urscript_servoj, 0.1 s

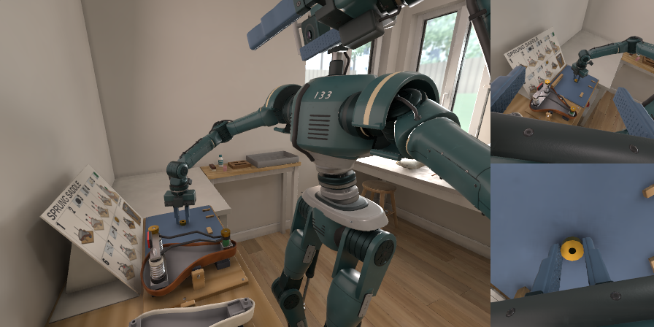R joints 61 51 -86 87 72 -71 -33, 467 -293 20, 0 0 -100, -95 32 0, 26. L joints 47 59 14 118 -58 87 -10, 348 245 549, 37 -87 -32, -92 -38 -3, 110. Torso joints 483. Base. Camera 538 553 480, -36 -89 -28, -92 38 -2
servoj([1.0612, 0.8851, -1.4924, 1.5249, 1.2548, -1.2405, -0.5705]) # right
rq_move(194) # right
servoj([0.8193, 1.0265, 0.2445, 2.0554, -1.0134, 1.5163, -0.1702]) # left
rq_move(0) # left
set_torso([0.483])
set_base([0.000, 0.000, 0.0000])

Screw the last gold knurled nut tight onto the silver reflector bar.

servoj([1.0649, 0.8868, -1.4909, 1.5300, 1.2563, -1.2462, -0.5680]) # right
rq_move(220) # right
